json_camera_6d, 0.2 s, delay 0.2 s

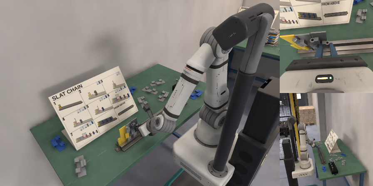R -3 178 979, -48 23 85, 73 -43 53, 22. Base. Camera 782, -6 -81 -58
{"arm": {"position": [-0.003, 0.178, 0.979], "rotation": [-0.484, -0.874, -0.041, 0.732, -0.430, 0.528], "gripper": 0.022}, "base": [0.000, 0.000, 0.000]}

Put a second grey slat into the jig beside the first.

{"arm": {"position": [-0.004, 0.178, 0.978], "rotation": [-0.484, -0.874, -0.041, 0.732, -0.430, 0.528], "gripper": 0.037}, "base": [0.000, 0.000, 0.000]}
